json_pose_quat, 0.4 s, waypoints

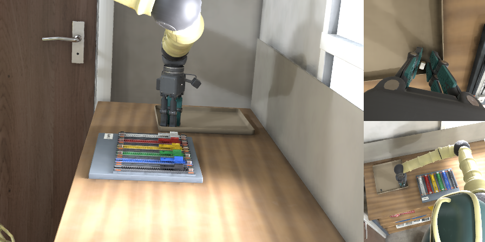R 694 -210 27, 0 0 -100, -84 -54 0, 21. Base. Camera -390 -1676 509, 59 77 -26, 80 -59 6
{"arm": {"position": [0.694, -0.210, 0.027], "rotation": [0.001, -0.878, 0.479, -0.001], "gripper": 0.021}, "base": [0.000, 0.000, 0.000]}

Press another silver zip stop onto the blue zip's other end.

{"arm": {"position": [0.693, -0.210, 0.026], "gripper": 0.000}}
